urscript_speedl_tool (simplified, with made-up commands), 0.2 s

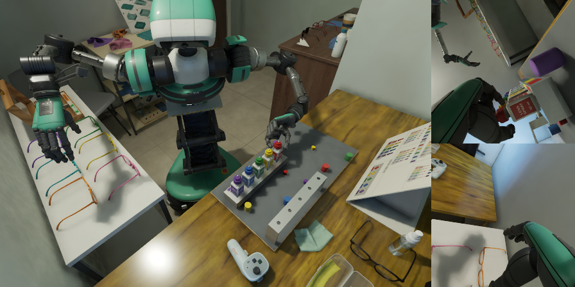R -443 429 457, 0 100 0, 22 0 -98, 96, tips 15 -12 123, 21 106 124, 4 106 125, -13 107 122, -28 104 102. L 202 595 576, -12 22 -97, 99 3 -12, 24, tips 15 -20 124, 15 -75 126, 6 -44 70, -10 -40 63, -21 -39 57. Base. Camera 706, -4 70 71, 100 5 0

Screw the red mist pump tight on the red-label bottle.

right: speedl(in_tool([0.000, 0.000, 0.000, 0.00, 0.00, 0.00]), a=5)
right: rq_move(0)
right: set_thumb([0.000, 0.000, 0.000])
right: set_index([0.000, 0.000, 0.000])
right: set_middle([0.000, 0.000, 0.000])
right: set_ring([0.000, 0.000, 0.000])
right: set_little([0.000, 0.000, 0.000])
left: speedl(in_tool([0.000, 0.000, 0.000, 0.00, 0.00, 0.00]), a=5)
left: rq_move(190)
left: set_thumb([0.000, 0.000, 0.000])
left: set_index([0.000, 0.000, 0.000])
left: set_middle([0.000, -0.001, 0.001])
left: set_ring([0.001, 0.000, 0.006])
left: set_little([-0.002, 0.000, 0.006])
set_base([0.000, 0.000, 0.00])
